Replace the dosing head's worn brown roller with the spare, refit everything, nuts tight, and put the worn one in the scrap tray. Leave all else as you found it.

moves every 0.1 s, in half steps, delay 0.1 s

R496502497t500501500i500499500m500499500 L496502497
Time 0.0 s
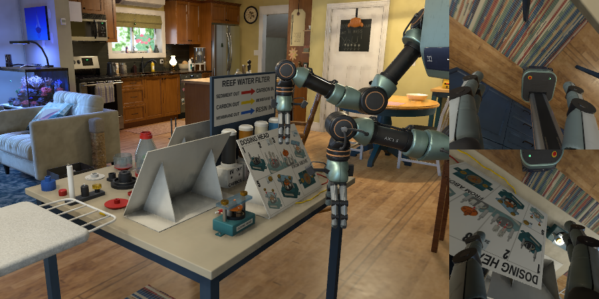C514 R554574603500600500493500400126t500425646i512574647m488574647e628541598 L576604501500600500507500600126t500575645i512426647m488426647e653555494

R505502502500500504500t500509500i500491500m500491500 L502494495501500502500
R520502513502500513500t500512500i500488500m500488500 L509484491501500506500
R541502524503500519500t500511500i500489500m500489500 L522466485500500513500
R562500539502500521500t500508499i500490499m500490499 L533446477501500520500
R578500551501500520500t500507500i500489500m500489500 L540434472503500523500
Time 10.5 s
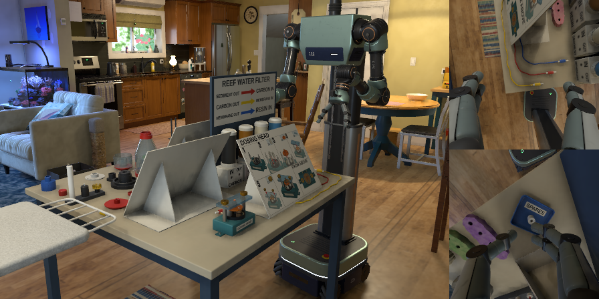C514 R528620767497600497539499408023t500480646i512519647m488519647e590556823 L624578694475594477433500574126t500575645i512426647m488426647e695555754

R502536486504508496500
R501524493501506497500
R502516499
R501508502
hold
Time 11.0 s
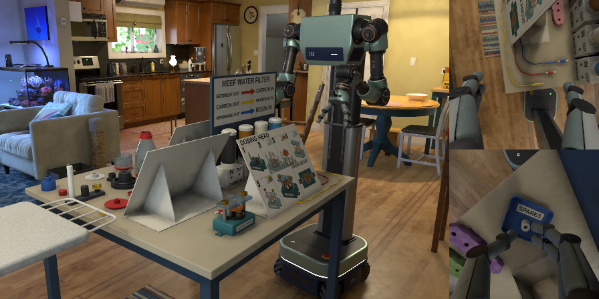C514 R529628764500600500534500406023t500480646i512519647m488519647e586554816 L624578694475594477433500574126t500575645i512426647m488426647e695555754

hold
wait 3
R502496504
hold
hold
hold
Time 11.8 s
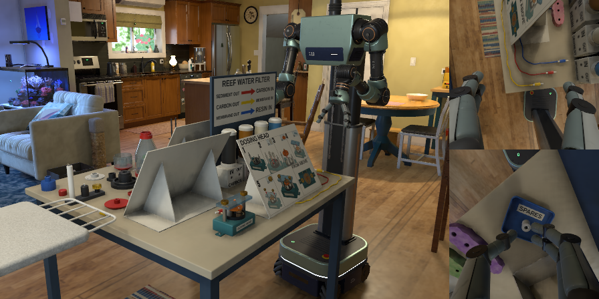C514 R529628764500600500534500406023t500480646i512519647m488519647e586554817 L624578694475594477433500574126t500575645i512426647m488426647e695555754

R503506501
R503514501
R503518501
R503522501
R501520502
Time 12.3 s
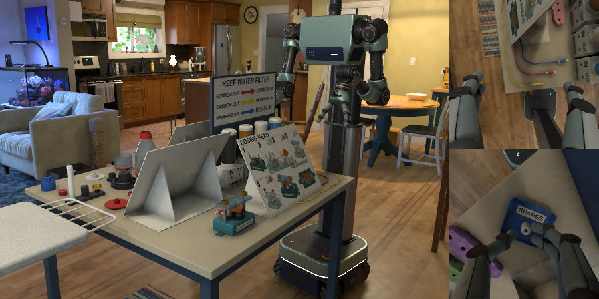C514 R529631764500600500534500406023t500480646i512519647m488519647e586554816 L624578694475594477433500574126t500575645i512426647m488426647e695555754

R501516502
R501512502
R502508499
hold
hold
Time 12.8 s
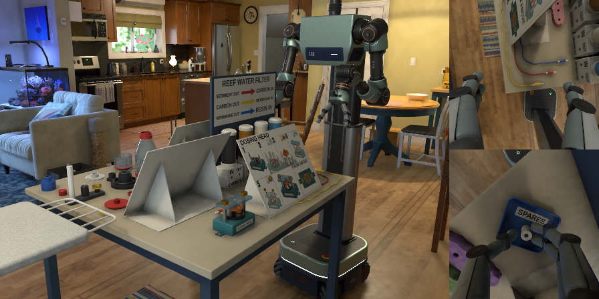C514 R529635764500600500534500406023t500480646i512519647m488519647e585553816 L624578694475594477433500574126t500575645i512426647m488426647e695555754

R501498502
hold
Rt500505500i500496500m500496500
Ri500495500m500495500
Rt500505500i500495500m500495500
Rt500505500i500495500m500495500
Rt500505500i500495500m500495500
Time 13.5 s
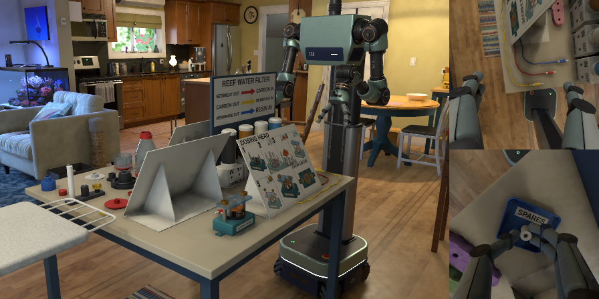C514 R529635764500600500534500406013t500485646i512515647m488515647e585553816 L624578694475594477433500574126t500575645i512426647m488426647e695555754

Rt500505500i500495500m500494500
Rt500501499i500499499m500499499
Rt500504498i500497498m500497498
Rt500508496i500495497m500495497
Rt500510496i500493498m500493498
R501496502m500493498
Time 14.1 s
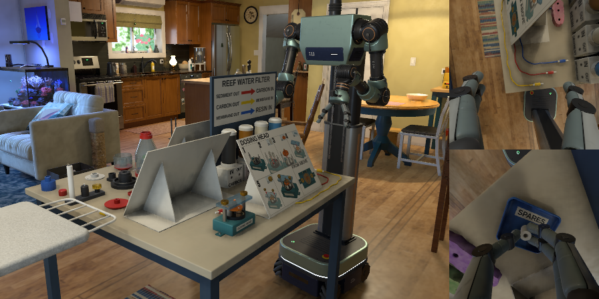C514 R529635764500600500534500406008t500488645i512512646m488512646e585553816 L624578694475594477433500574126t500575645i512426647m488426647e695555754

R501488502
R501480502t500508497i500493497m500493497
R503468505
R502456513497500504500
R502438526495500507500
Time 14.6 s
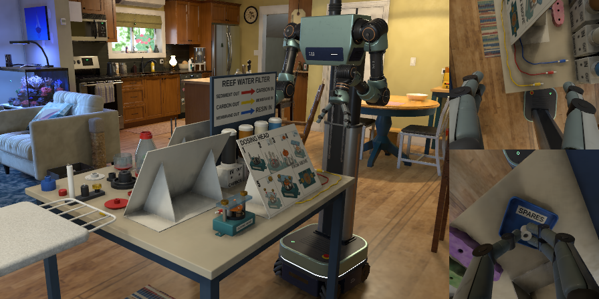C514 R529631764500600500534500406007t500488645i512511646m488512647e586554817 L624578694475594477433500574126t500575645i512426647m488426647e695555754

R502422539492500511500
R501408551488500512500
R500398558488500512500
R499396561488500512500
R497398562489500514500
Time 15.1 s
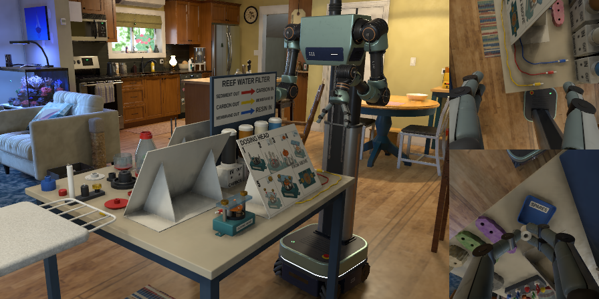C514 R529609775490599491534495406007t500488645i512511646m488512646e594557833 L624578694475594477433500574126t500575645i512426647m488426647e695555754

R499402561489500514500
R500410558488500512500
R501422551489500510500
R500438540493500508500
R500454531496500504500
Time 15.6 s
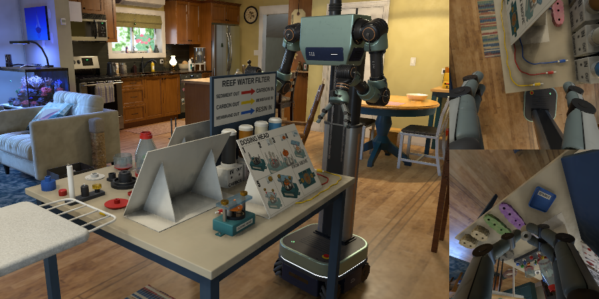C514 R528582791477595480535489407007t500488645i512511646m488512646e583547868 L624578694475594477433500574126t500575645i512426647m488426647e695555754

R501468524496500502500
R503484514496500502500
R502494508
R502498504
hold
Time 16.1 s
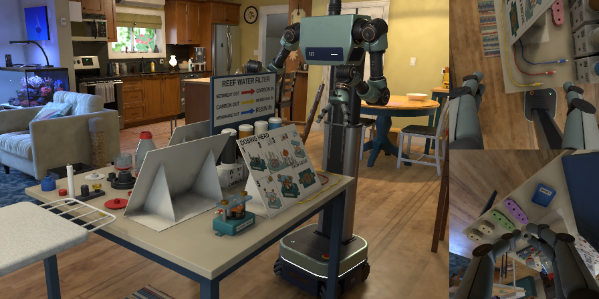C514 R528577796475594478535487407007t500488645i512511646m488512646e576538879 L624578694475594477433500574126t500575645i512426647m488426647e695555754

hold
hold
B497505498
B492513494
B487522490
B483529487
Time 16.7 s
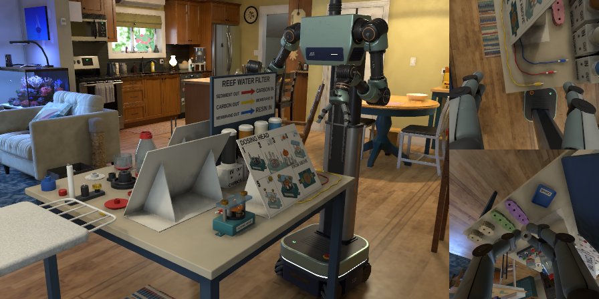C514 R529578796475594478534487407007t500488645i512511646m488512646e579538879 L625578694475594477434500575126t500575645i512426647m488426647e697555753

B478537483
B474545480
R504498498501500502500 B471550478
R502498499 B468554475
B468555474
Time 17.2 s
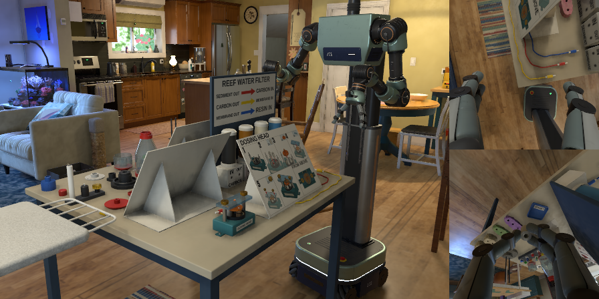C514 R554577796473594480528487405007t500488645i512511646m488512646e609538875 L642578687473594479439500579126t500575645i512426647m488426647e718555741

B467557474
B466558474
B467557474
B470553476
B472548479
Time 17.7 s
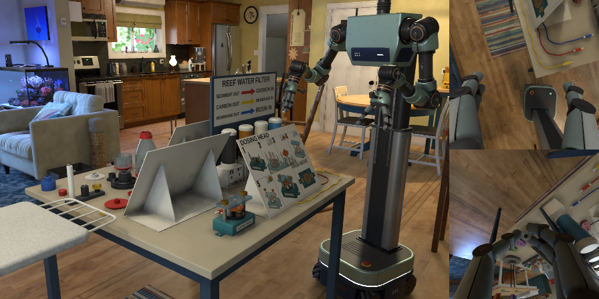C514 R589577794471594483519488403007t500488645i512511646m488512646e651538867 L665578677471594482447500585126t500575645i512426647m488426647e745555724

B474543480
B480534484
B484528487
B488520491
B493511495
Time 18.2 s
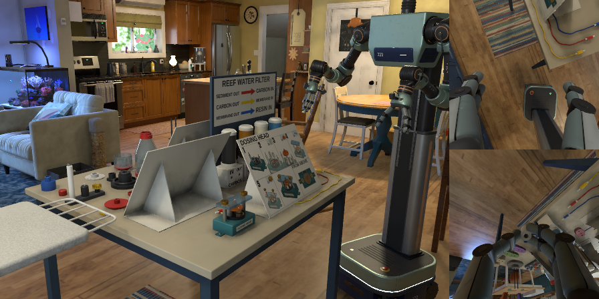C514 R613577790469594485512488401007t500488645i512511646m488512646e679538859 L681578668470594484453500588126t500575645i512426647m488426647e764555709

B499505499
B503506500
B506513500
B508523500
B511532500
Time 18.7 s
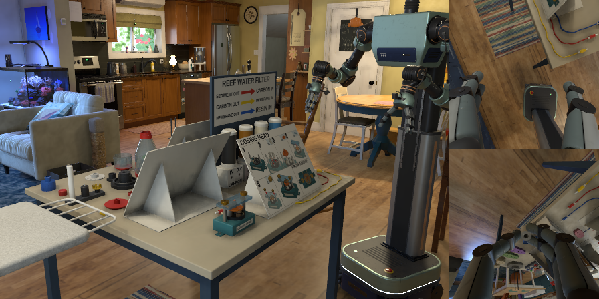C514 R615577788470594484511487401007t500488645i512511646m488512646e683538855 L682578665470594484454500589126t500575645i512426647m488426647e766555704

B514538500
B516544501
B518550501
B521555500
B522559500
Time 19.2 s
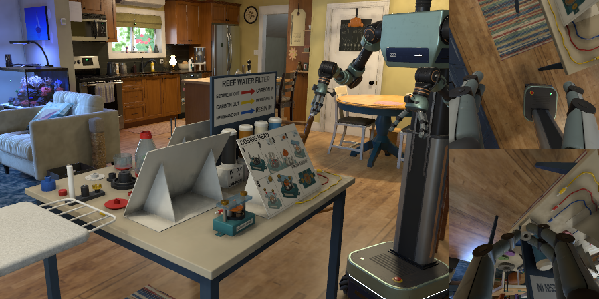C514 R619577760470594485511488401007t500488645i512511646m488512646e686538825 L687578638470594484454500589126t500575645i512426647m488426647e770555675

Rt500509496i500495498m500494498 B522561501
B524564501
B525566500
B524564500
B524564500
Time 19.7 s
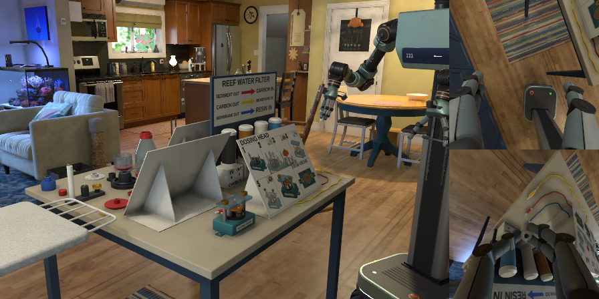C514 R622577727470594485511488401007t500488645i512512646m488512647e690538796 L691578604470594484454500589126t500575645i512426647m488426647e774555645

B523562501
B521558501
B520555500
B519552500
B516544500
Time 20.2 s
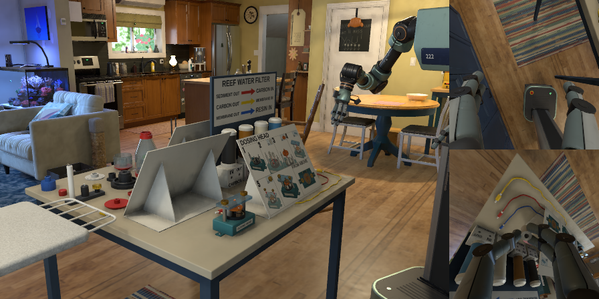C514 R627577691470594485511488401007t500488645i512512646m488512647e694538760 L695578569470594484454500589126t500575645i512426647m488426647e778555610

B514538501
B511530501
B509523500
B506517500
B503509500
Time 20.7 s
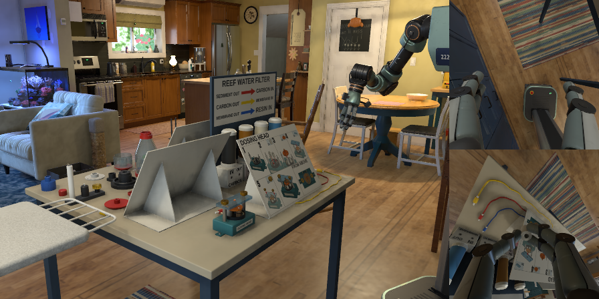C514 R629577670470594485512488401007t500488645i512512646m488512647e696538740 L698578548470594485454500589126t500575645i512426647m488426647e781555589

B505505500
B515507499
B528515499
B539522499
B546526499
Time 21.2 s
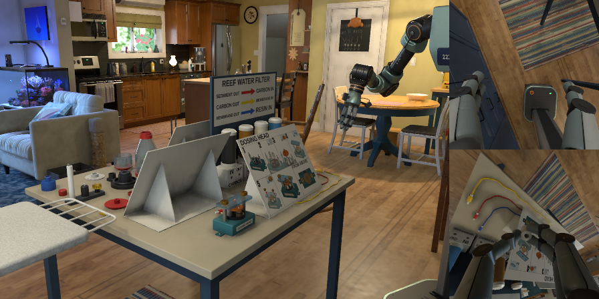C514 R627577665469594484511487402007t500488645i512512646m488512647e693538731 L695577542469594483454500589126t500575645i512426647m488426647e777555581

B548527498
B547526498
B537521499
B526514499
B513507500
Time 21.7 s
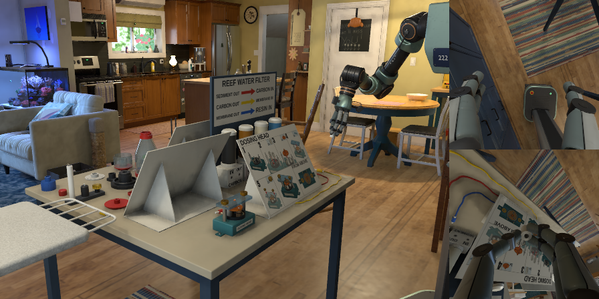C514 R610577638470594486511488401007t500488645i512512646m488512647e678538708 L677579515470594485454500589126t500575645i512426647m488426647e761555558

hold
hold
hold
hold
hold
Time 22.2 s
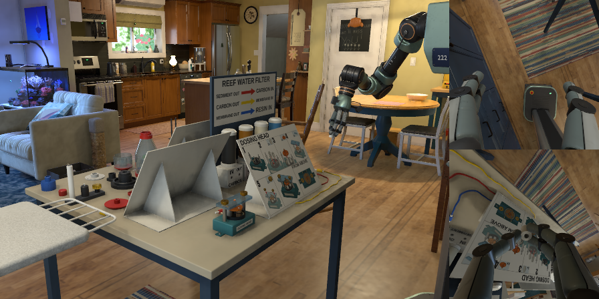C514 R609577638470594485511488401007t500488645i512512646m488512647e676538706 L677578515469594484454500589126t500575645i512426647m488426647e760555555

hold
hold
hold
hold
hold
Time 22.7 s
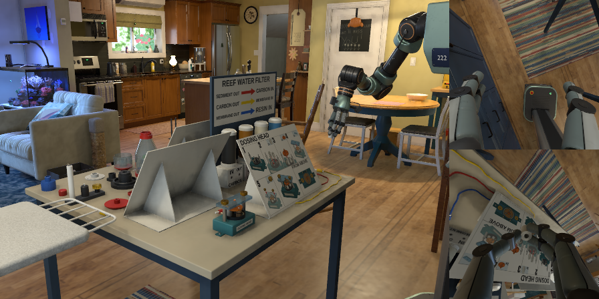C514 R608577637470594485511488401007t500488645i512512646m488512647e676538705 L676578514470594484454500589126t500575645i512426647m488426647e759555554

B503501500
B509503499
B516506499
Rt500508497i500494498m500493497 B524509498
B532513497
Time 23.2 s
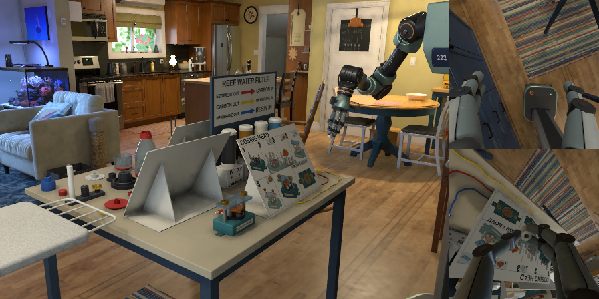C514 R606577635469594485511487401007t500488645i512512646m488512647e674538703 L674578512469594484454500589126t500575645i512426647m488426647e757555552

B538515497
B545517497
B551519496
B555521495
B558522495
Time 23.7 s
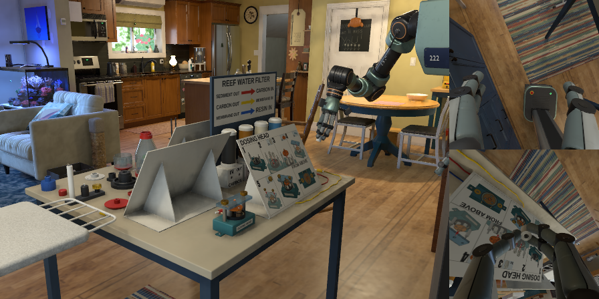C514 R588577616469594485509488401007t500488645i512512646m488512646e655538681 L654578492469594485456500590126t500575645i512426647m488426647e735555529

B562524495
B564524495
B566525495
B566525496
B566526496
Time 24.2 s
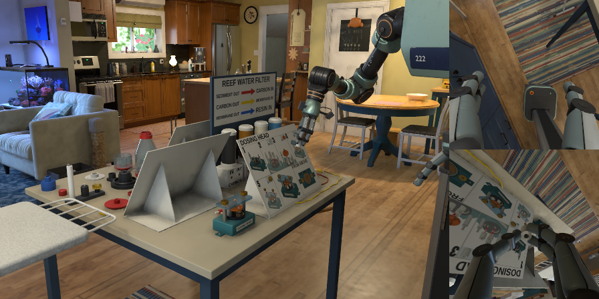C514 R566576591468594486507488401007t500488645i512512646m488512646e630538655 L629577466468594486457500590126t500575645i512426647m488426647e707555502

B563524495
B561523495
B557521495
B552519495
B545517496
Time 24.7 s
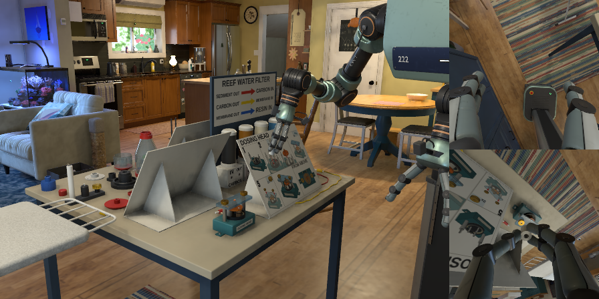C514 R540577570469594487506488401007t500488645i512512646m488512646e611537635 L602578444469594486459500591126t500575645i512426647m488426647e684555483

B539515497
B534513497
B526510497
B519507498
B512504499
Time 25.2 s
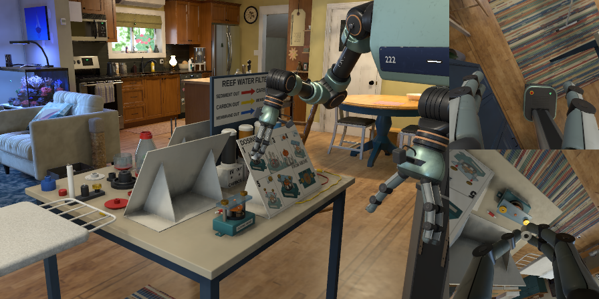C514 R526577556469594487505488401007t500488645i512512646m488512646e596537620 L586578429469594487460500592126t500575645i512426647m488426647e668555467

B507501498
B511499494
B525499489
B540500482
B551501479
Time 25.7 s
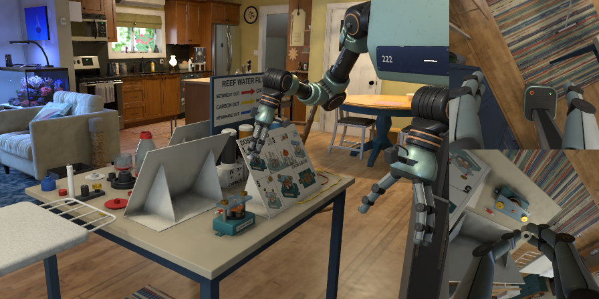C514 R523575555468594487503487401007t500488645i512512646m488512646e592539616 L580576427468594487462500592126t500575645i512426647m488426647e660556461

B555503480
B549502481
B536501484
B519500490
hold
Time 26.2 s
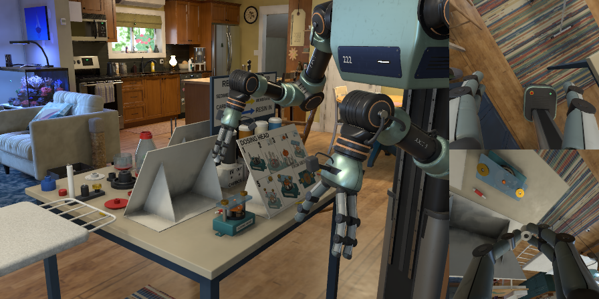C514 R496577552468594490495488401007t500488645i512512646m488512646e575538610 L544579420469594490469500595126t500575645i512426647m488426647e632555451

hold
hold
hold
hold
hold
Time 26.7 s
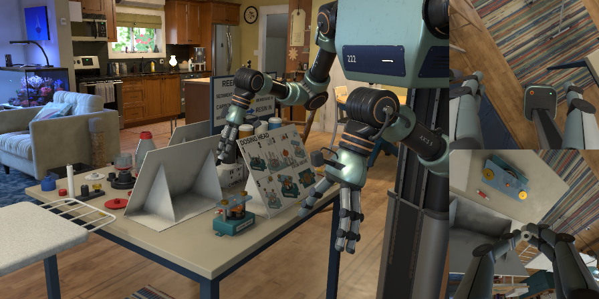C514 R500576553467594490495488401007t500488645i512512646m488512646e575538610 L546577421467594490469500595126t500575645i512426647m488426647e631555450

hold
L503500505
hold
hold
R493520508498506496500
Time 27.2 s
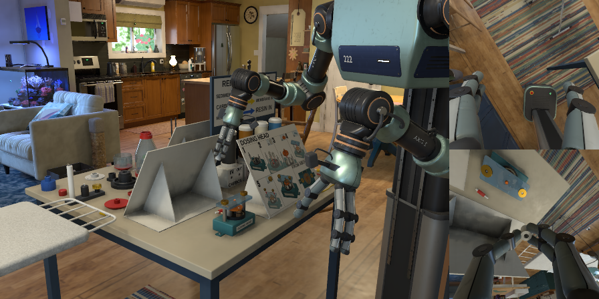C514 R499576553467594490495488401007t500488645i512512646m488512646e575538610 L545577421467594490469500595126t500575645i512426647m488426647e631555450

R489542514498512492500
R489568523497520486500
R491586531497528484500
R492604538496536482500
R491616540497538479500
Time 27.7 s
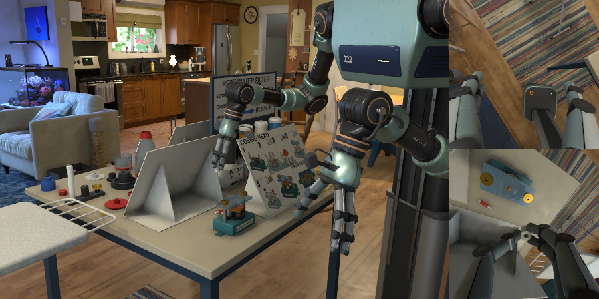C514 R497592559476597493475487404007t500488645i512512646m488512646e577542604 L545577421467594490469500595126t500575645i512426647m488426647e631555450

R489622541500540478500 L496502504
R488618539501540479500
R488608535502536481500
R490596529503532483500
R494580523503526487500
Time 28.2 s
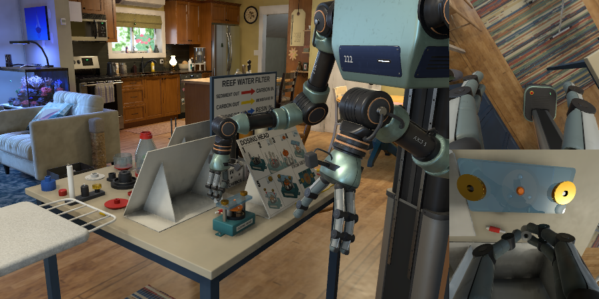C514 R496620568492600497444494418007t500488645i512512646m488512646e573549594 L545577421467594490469500595126t500575645i512426647m488426647e631555451

R495560518503520492500
R496544511502512495500
R498532505501506497500
R496522502
R496514502
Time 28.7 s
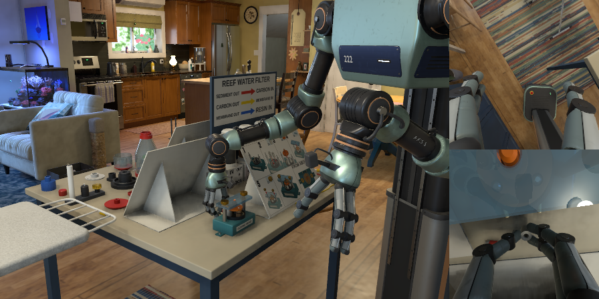C514 R495635572500600500430500428007t500488645i512512646m488512646e567551587 L545577421467594490469500595126t500575645i512426647m488426647e631555451

R496508502
hold
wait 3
R496506502
R495510503
R492510502
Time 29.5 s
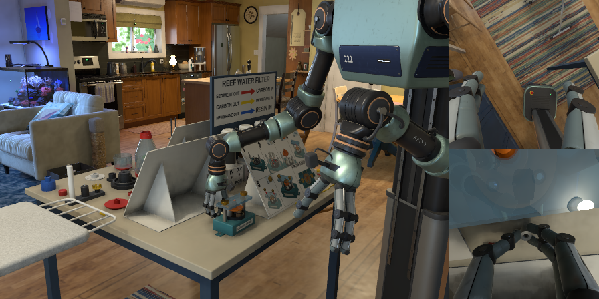C514 R495636572500600500430500428007t500488645i512512646m488512646e566551586 L545577421467594490469500595126t500575645i512426647m488426647e631555451

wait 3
Rt500504499i500496499m500496499
Rt500501500i500499500m500499500
R496506502t500499500i500501500m500501500
R496504502t500498500i500503500m500503500
R496496502t500496500i500504500m500504500
R498486501500502500500t500492500i500508500m500508500
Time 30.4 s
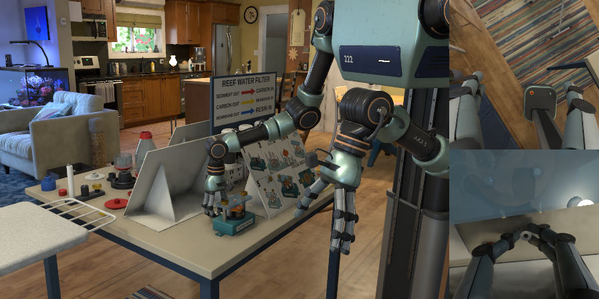C514 R495637572500600500430500428010t500486646i512513647m488513647e566551586 L545577421467594490469500595126t500575645i512426647m488426647e631555451

R498474501500514500500t500491500i500509500m500509500
R496464502500534500500m500507500
R496458502500564500500
R498458501499588498500
R499458503499600498500
